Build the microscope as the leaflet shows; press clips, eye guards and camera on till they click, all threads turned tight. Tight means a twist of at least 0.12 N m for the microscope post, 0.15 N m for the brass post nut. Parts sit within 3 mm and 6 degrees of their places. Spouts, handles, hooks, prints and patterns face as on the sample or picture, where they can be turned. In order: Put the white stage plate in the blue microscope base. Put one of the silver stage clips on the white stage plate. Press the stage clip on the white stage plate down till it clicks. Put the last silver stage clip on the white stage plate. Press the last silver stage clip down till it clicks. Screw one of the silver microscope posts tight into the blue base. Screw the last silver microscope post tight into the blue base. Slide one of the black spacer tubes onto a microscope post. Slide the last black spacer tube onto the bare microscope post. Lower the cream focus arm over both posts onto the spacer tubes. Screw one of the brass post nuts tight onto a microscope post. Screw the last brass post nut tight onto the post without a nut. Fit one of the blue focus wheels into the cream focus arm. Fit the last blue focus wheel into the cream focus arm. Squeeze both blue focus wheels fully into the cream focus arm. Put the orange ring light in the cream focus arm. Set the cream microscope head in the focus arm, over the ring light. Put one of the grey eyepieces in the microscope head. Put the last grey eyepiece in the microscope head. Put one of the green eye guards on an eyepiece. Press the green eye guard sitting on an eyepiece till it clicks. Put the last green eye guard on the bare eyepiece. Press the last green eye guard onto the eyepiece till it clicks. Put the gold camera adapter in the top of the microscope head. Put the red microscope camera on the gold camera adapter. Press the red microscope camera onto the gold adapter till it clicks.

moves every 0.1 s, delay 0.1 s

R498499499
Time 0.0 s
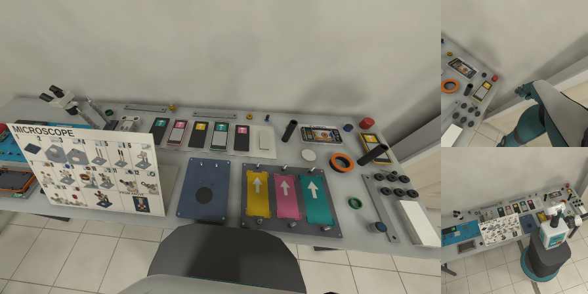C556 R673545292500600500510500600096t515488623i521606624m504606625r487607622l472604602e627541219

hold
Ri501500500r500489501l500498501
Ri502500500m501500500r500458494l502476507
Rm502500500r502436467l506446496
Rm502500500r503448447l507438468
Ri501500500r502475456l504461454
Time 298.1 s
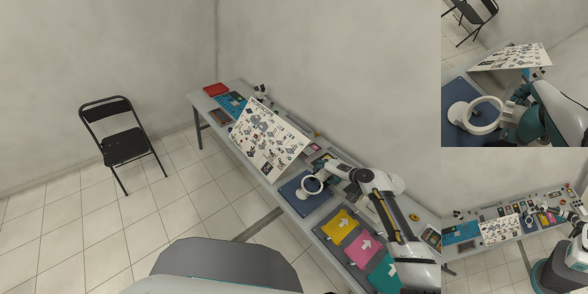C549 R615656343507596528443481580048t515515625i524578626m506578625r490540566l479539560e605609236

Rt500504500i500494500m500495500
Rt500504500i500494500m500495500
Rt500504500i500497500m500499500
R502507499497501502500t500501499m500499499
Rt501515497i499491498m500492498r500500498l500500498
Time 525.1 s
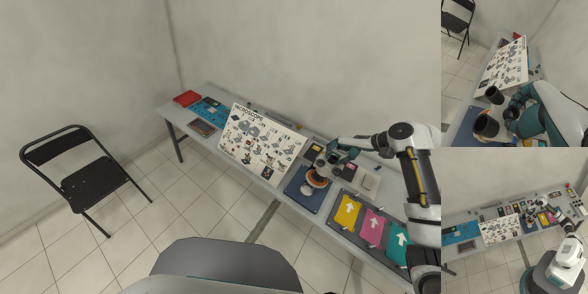C549 R610625342491599496444498583021t516529625i524565625m506565625r490543556l478542551e609599252

R499497499499499502500
R499498500499499502500
R499499500
R499500499
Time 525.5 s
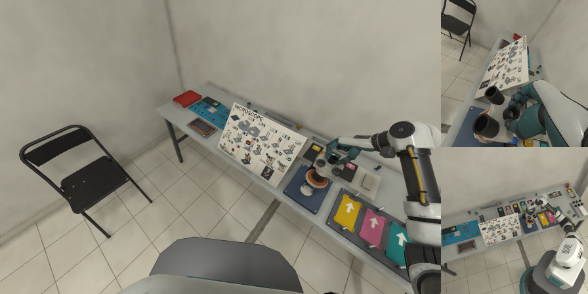C549 R610626343489599495444498583021t516529625i524565625m506565625r490543556l478542551e608599253

R499500498
R498501498
R499501499
R498502499
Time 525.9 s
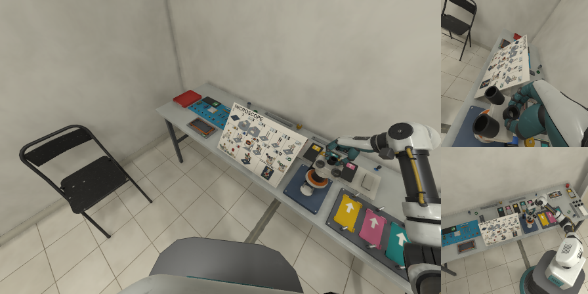C549 R610627342489599495443498582021t516529625i524565625m506565625r490543556l478542551e608600253

R499502499
R498501499
R499501499
R499500499
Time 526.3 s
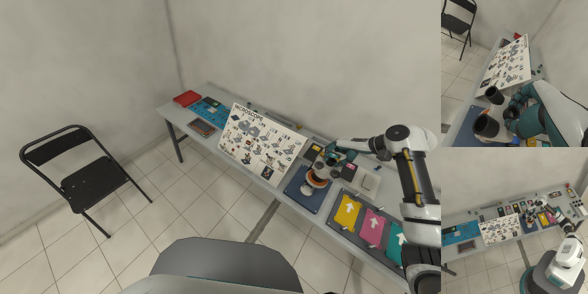C549 R610629342489599495443498582021t516529625i524565625m506565625r490543556l478542551e607601253

Rt502533487
hold
hold
R498503499
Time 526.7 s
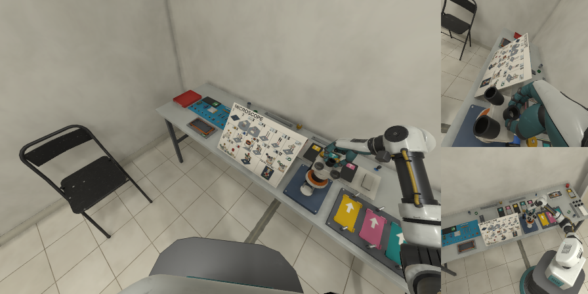C549 R611630342489599495444498582021t514529625i524565625m506565625r490543556l478542551e607601253

R498510499
R498514499
R499510499t505533487i498483494
R499507499
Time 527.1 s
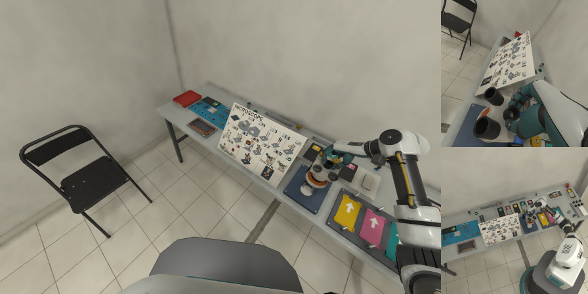C549 R610635342489599495443498582021t514529625i524565625m506565625r490543556l478542551e606602253

R499507499
hold
R500506500
hold
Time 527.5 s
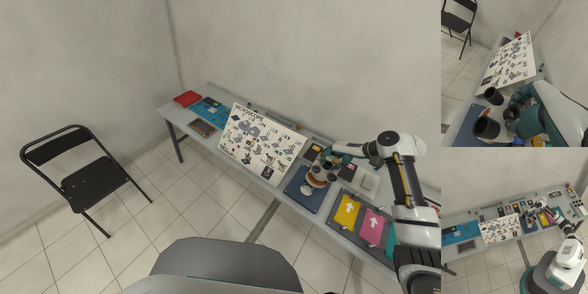C549 R611636343489599496443497582021t515529625i525564625m507564624r490543556l478542551e606603254

hold
R500499500
R499494499
R499493500498502501500
R499493501498504502500
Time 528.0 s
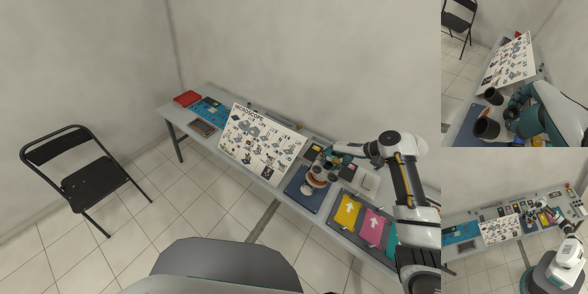C549 R610635342488599495444498583021t515529625i525564625m507565625r490543556l478542551e606603252

R499494500499505502500
R499495499500505501500
R499497498500504500500t505533486
R499499499
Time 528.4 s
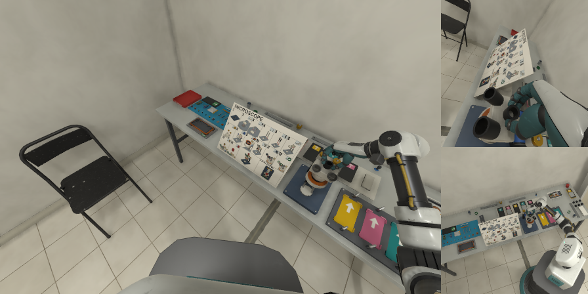C549 R610635342486599494449498586021t515529625i525564625m507565625r490543556l478542551e606603251

R499500500
R499501500
hold
hold
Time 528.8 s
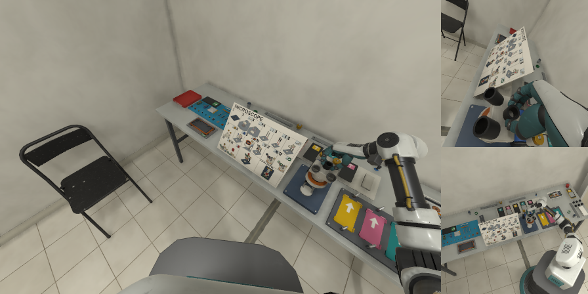C549 R611636343487599494450498586021t515529624i525564625m507565625r490543556l478542551e606603252

hold
hold
R498497499t506533486i496482493
R498499499500499500500
R498500499
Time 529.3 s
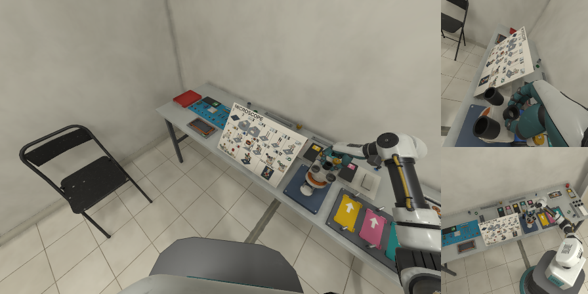C549 R611636343487599494450498586021t515529625i525564625m506565625r490543556l478542551e606603251

R499500499
R499499499
R499499499
hold
